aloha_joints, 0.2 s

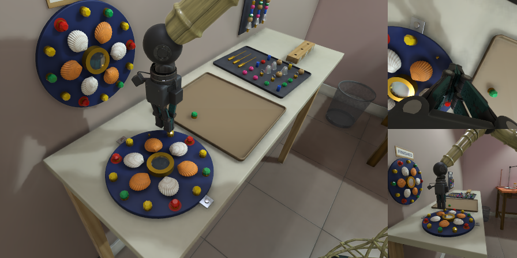R joints 120 -1 17 79 -20 -45 39, 864 -57 43, -1 1 -100, -25 -97 -1, 0. Torso joints 628. Base. Camera 630 418 523, 22 -70 -69, -93 -35 6
[2.096, -0.020, 0.302, 1.371, -0.342, -0.782, 0.674, 0.00, 0.628, 0.000, 0.000, 0.000]

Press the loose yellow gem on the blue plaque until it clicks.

[2.110, -0.029, 0.294, 1.393, -0.342, -0.762, 0.683, 0.00, 0.625, 0.000, 0.000, 0.000]
